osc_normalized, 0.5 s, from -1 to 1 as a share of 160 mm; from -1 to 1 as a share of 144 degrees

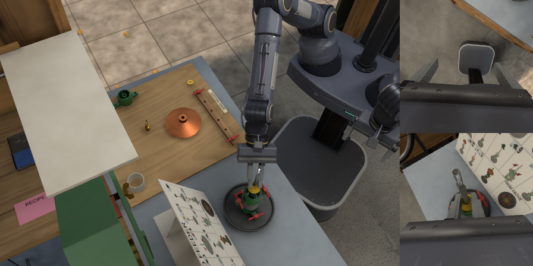R 660 -36 199, 53 42 -74, 61 -79 -1, 18. L 413 162 301, 0 0 -100, 0 -100 0, 110. Base. Camera 1156 147 1306, -41 -33 -85, -62 78 0

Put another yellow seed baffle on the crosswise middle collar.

[0.000, -0.002, -0.227, -0.001, 0.000, 0.000, 1.00, 0.000, 0.000, 0.000, 0.000, 0.000, 0.000, -1.00, 0.000, 0.000, 0.000]
